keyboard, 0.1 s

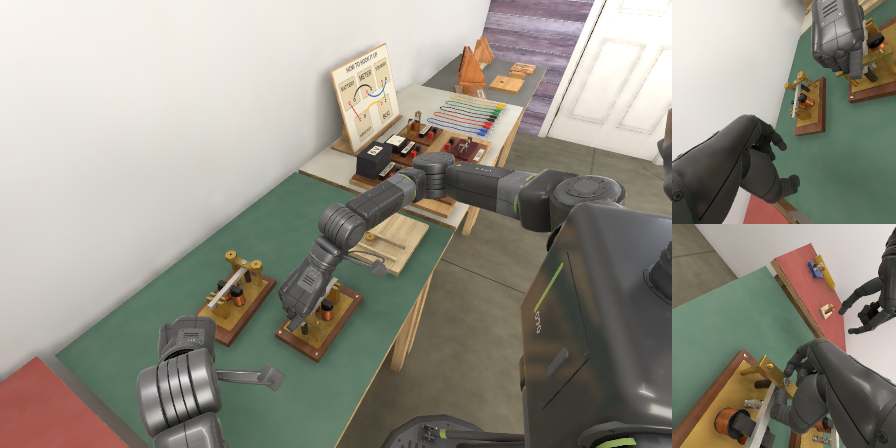R -70 636 423, -23 96 14, -50 1 -86, 9, tips 18 29 106, 18 63 108, 7 45 63, -10 43 56, -22 42 51. L -225 551 282, -32 94 9, 15 14 -98, 25, tips 15 -19 124, 15 -74 125, 6 -44 75, -10 -40 66, -21 -39 60. Base. Camera 713, 0 66 75, 100 0 0

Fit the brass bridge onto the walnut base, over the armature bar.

R> z7 thumb 0 -1 0 index 0 2 0 middle 0 0 4 ring 0 -2 2 little 0 0 2
